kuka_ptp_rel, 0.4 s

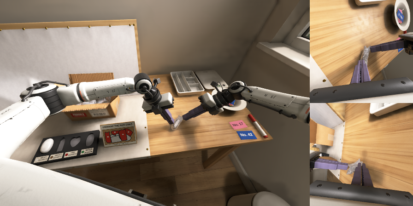R joints 82 26 -109 61 -38 59 -6, 526 -47 29, -17 65 -74, 27 -69 -67, 5. L joints 65 35 -78 98 -100 63 65, 474 24 42, 7 -48 -87, 10 -87 49, 1. Torso joints 303. Base. Head 15 48. Camera 146 20 529, 65 17 -74, 26 -97 0

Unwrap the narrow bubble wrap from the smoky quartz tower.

R: PTP_REL {A1 -0.25, A2 -0.04, A3 0.26, A4 -1.17, A5 0.16, A6 0.83, A7 -0.76}
R: GRIP(0.0)
L: PTP_REL {A1 -0.10, A2 0.65, A3 0.10, A4 0.53, A5 0.12, A6 0.01, A7 -0.13}
L: GRIP(1.1)
